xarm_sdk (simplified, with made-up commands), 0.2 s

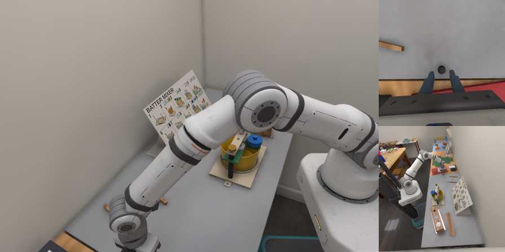R 664 211 45, 0 0 -100, -94 34 1, 35. Base. Camera 469 514 741, 9 -80 -60, -100 -7 -7
arm.set_servo_cartesian([664.1, 211.0, 44.8, 179.7, 0.1, -109.8])
arm.set_gripper_position(272)
base.move(0.0, 0.0, 0.0)

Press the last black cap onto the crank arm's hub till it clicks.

arm.set_servo_cartesian([664.6, 210.6, 42.5, 180.0, 0.5, -109.8])
base.move(0.1, 0.0, 0.0)
